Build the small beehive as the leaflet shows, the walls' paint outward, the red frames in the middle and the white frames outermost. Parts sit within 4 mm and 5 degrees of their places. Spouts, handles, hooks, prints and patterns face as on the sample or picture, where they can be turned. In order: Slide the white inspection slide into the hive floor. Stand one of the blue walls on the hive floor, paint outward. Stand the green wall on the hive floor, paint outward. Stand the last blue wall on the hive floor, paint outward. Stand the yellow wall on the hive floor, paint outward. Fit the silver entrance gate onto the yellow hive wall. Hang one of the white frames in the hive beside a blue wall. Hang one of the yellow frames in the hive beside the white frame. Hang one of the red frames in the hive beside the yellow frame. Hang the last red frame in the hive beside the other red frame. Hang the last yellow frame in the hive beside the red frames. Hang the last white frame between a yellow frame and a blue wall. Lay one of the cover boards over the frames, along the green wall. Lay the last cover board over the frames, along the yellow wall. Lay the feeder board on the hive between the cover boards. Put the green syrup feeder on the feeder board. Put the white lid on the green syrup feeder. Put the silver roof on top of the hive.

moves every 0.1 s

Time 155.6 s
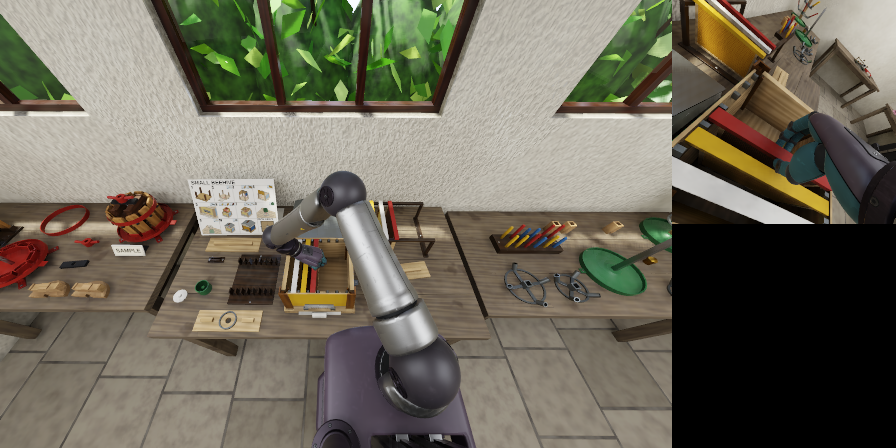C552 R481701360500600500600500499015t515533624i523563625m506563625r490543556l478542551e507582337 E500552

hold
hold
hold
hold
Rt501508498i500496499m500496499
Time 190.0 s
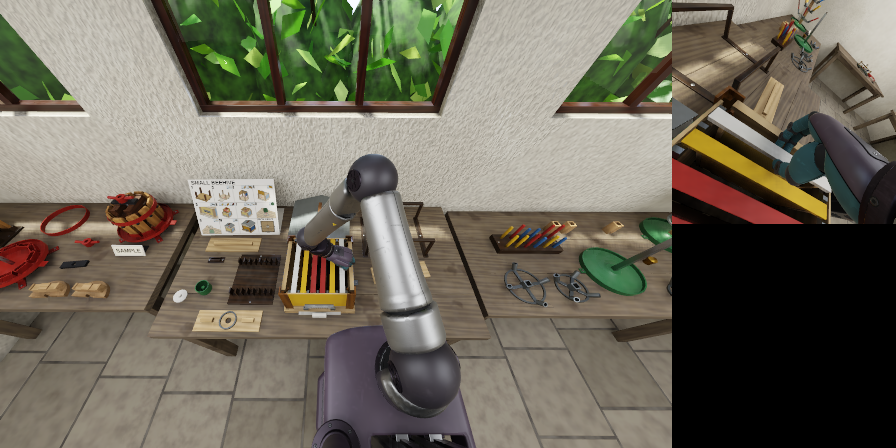C552 R509700360500600501600500502015t515531624i524561625m506561625r490542556l478542551e521572338 E500552

R501502500499500500500
hold
hold
hold
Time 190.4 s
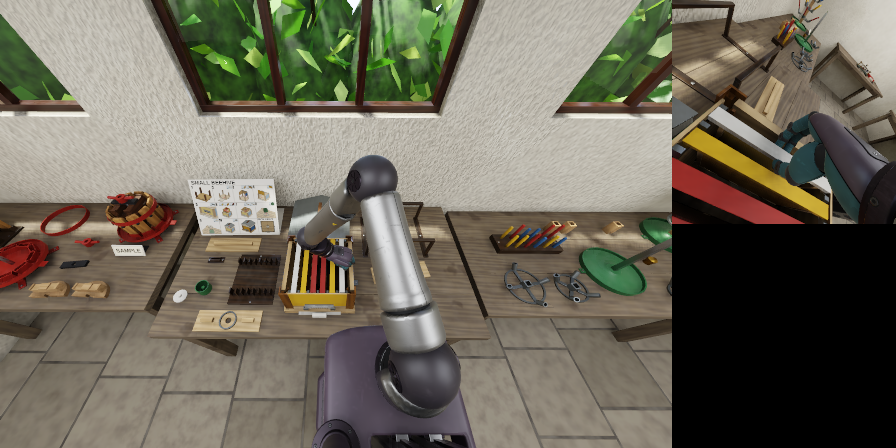C552 R509700360501600500600499502015t515531624i524561625m506561625r490542556l478542551e521573338 E500552

hold
Rt501510497i499495498m500496498
Rt500502500i500499500m500499500
R501498499t500498500i500502500m500502500
R501494499t500497500i500504500m500504500
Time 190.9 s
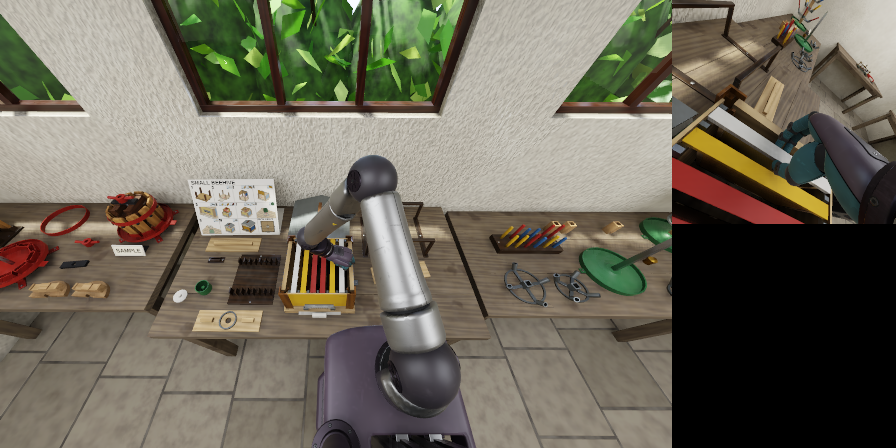C552 R509700360501600500600499502018t515529625i524562625m506561625r490542556l478542551e521573338 E500552

R501483499t500496500i500505500m500506500
R503471499500499500500t500497500m500504500
R507463500500496500500i500503500m500503500r500500503l501498502
R513462501500491500500r500499504l500499503
